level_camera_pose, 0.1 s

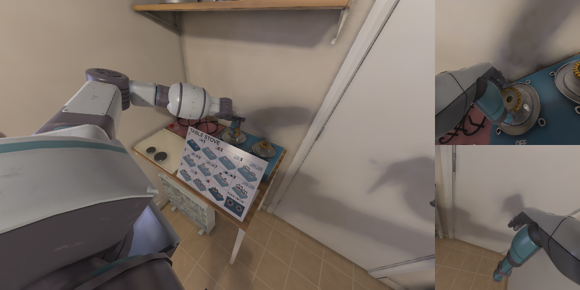R 651 443 161, 0 100 0, 71 0 71, 119, tips 21 -14 152, 30 130 154, 6 130 154. L 108 544 743, 4 100 9, -42 9 -90, 72, tips 21 -13 153, 30 -105 155, 5 -105 154. Base. Head 45 42. Camera 688, 0 67 74, 100 0 0
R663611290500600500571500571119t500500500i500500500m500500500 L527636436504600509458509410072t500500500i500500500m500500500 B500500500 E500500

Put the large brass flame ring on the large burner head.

L527637436504600509458509410057t501484499i500510500m500506499
